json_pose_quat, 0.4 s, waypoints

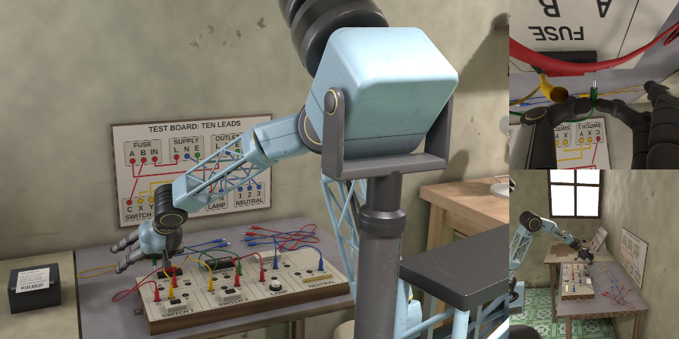R 791 201 891, 64 -4 -76, 19 97 11, 4, tips 0 -16 158, 30 95 176, 0 11 160, -30 104 173. Camera -469 645 1519, 82 -51 -27, -53 -85 0
{"arm": {"position": [0.791, 0.201, 0.891], "rotation": [0.342, 0.110, 0.933, 0.021], "gripper": 0.004, "thumb": [0.000, -0.016, 0.158], "index": [0.030, 0.095, 0.176], "middle": [0.000, 0.011, 0.160], "ring": [-0.030, 0.104, 0.173]}}

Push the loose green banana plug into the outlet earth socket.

{"arm": {"position": [0.786, 0.202, 0.884], "rotation": [0.342, 0.111, 0.933, 0.021], "gripper": 0.000, "thumb": [0.000, -0.011, 0.155], "index": [0.030, 0.094, 0.177], "middle": [0.000, 0.002, 0.155], "ring": [-0.030, 0.108, 0.170]}}
